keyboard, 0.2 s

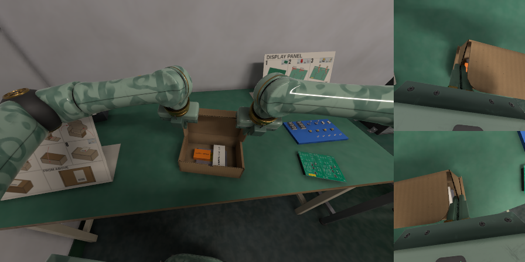R 171 360 335, 3 93 37, 99 1 -10, 2. L -47 357 364, 4 93 37, 99 1 -12, 2. Base. Camera 1350, 0 73 68, 100 0 0

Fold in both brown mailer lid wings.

R> a5 f8 s9 i5 e4 l1 L> d2 f7 s10 i5 q4 l1
